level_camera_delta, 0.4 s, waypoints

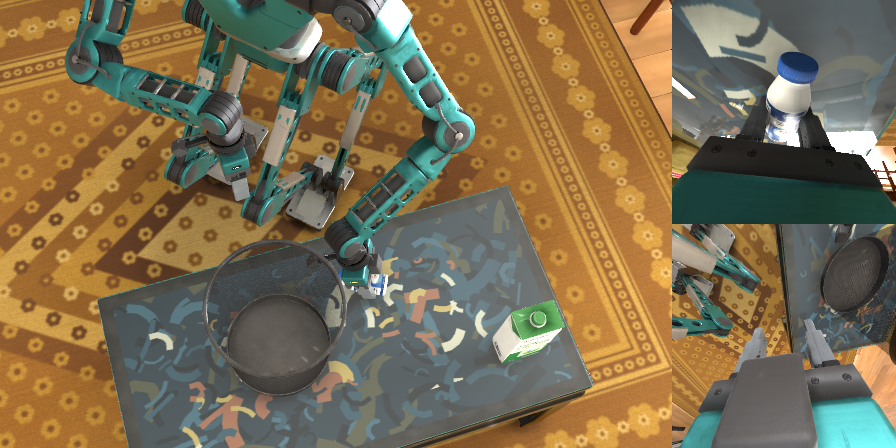R -144 1504 726, 7 99 -15, 35 -16 -92, 55. L 131 1744 601, 31 94 -11, 16 7 99, 42. Camera 2181, 3 92 39, 100 -3 0

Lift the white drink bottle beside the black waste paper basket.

R500501499501500500500 L499483500500500500490
